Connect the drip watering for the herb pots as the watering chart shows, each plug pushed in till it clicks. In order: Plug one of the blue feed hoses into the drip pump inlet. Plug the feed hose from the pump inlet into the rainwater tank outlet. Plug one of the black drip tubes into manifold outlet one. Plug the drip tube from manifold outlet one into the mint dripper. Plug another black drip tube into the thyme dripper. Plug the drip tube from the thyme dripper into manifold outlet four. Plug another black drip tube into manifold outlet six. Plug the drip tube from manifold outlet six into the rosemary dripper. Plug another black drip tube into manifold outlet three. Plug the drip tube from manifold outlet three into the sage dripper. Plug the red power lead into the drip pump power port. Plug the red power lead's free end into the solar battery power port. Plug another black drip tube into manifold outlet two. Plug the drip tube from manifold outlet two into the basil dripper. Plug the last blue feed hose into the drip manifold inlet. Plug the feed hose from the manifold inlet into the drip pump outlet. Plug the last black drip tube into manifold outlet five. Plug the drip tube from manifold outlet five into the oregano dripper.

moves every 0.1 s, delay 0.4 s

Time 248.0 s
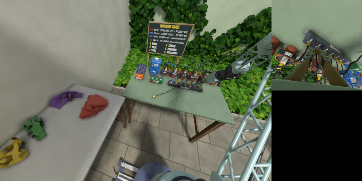C547 R675671439489584553402500479014e637511333

R500506500
R500509500
R500509500
R500509500
R500508500
R500508500
R500508500
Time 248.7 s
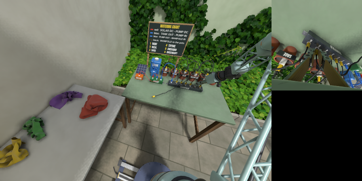C547 R675674439489584553402500479014e637513334

R500509501
R500509501
hold
R500506500
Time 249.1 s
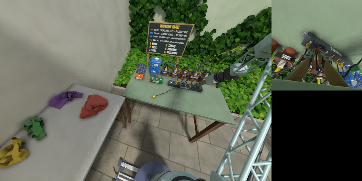C547 R675677439489584553402500479014e638515335

hold
hold
R500503500
R500501500499500500514
